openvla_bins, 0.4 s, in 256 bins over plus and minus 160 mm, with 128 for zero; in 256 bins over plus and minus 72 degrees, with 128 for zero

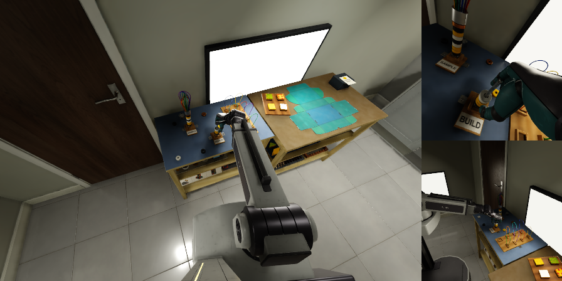R 44 -87 1004, -20 58 79, -27 -81 53, 29, tips 15 14 122, 16 81 123, 6 34 84, -9 31 76, -18 32 66. Base. Camera 892, 0 -55 -84

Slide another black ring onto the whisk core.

140 98 81 131 116 108 82 128 128 128 128 128 128 128 129 129 128 128 129 128 128 131 128 128 128
